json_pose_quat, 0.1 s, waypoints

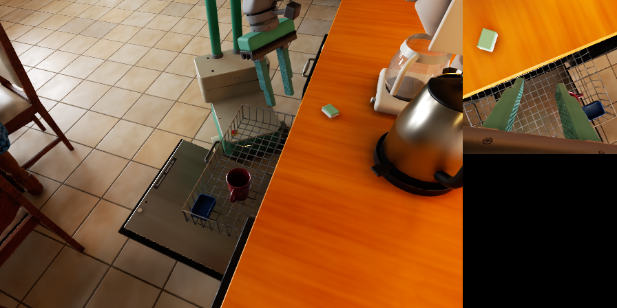R 664 -100 395, 33 14 -93, 37 -93 -1, 50. Camera 1196 -330 878, -62 11 -78, 25 96 -7
{"arm": {"position": [0.664, -0.100, 0.395], "rotation": [0.039, -0.966, -0.184, -0.177], "gripper": 0.050}}

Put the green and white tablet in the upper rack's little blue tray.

{"arm": {"position": [0.682, -0.026, 0.401], "rotation": [0.022, -0.984, -0.145, -0.105], "gripper": 0.054}}
